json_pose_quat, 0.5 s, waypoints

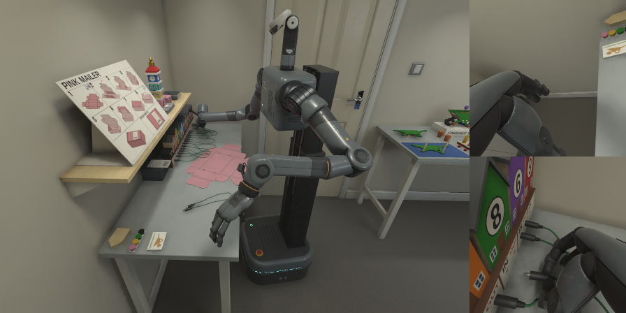R 487 -608 28, 40 -2 -92, -38 -91 -15, 0, tips 17 33 108, 25 54 109, 6 45 63, -14 42 56. L 386 525 175, 0 0 -100, -88 -47 0, 96, tips 17 13 122, 29 -106 123, 6 -107 125, -18 -107 121. Base. Camera 446 1035 743, -13 -85 -51, -99 15 0
{"right": {"position": [0.487, -0.608, 0.028], "rotation": [0.034, -0.958, 0.204, -0.200], "gripper": 0.000, "thumb": [0.017, 0.033, 0.108], "index": [0.025, 0.054, 0.109], "middle": [0.006, 0.045, 0.063], "ring": [-0.014, 0.042, 0.056]}, "left": {"position": [0.386, 0.525, 0.175], "rotation": [0.000, -0.856, 0.517, 0.002], "gripper": 0.096, "thumb": [0.017, 0.013, 0.122], "index": [0.029, -0.106, 0.123], "middle": [0.006, -0.107, 0.125], "ring": [-0.018, -0.107, 0.121]}, "base": [0.000, 0.000, 0.000]}

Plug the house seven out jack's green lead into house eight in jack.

{"right": {"position": [0.508, -0.612, 0.023], "rotation": [0.025, -0.950, 0.224, -0.215], "thumb": [0.019, 0.039, 0.105], "index": [0.025, 0.048, 0.106], "ring": [-0.014, 0.043, 0.056]}}
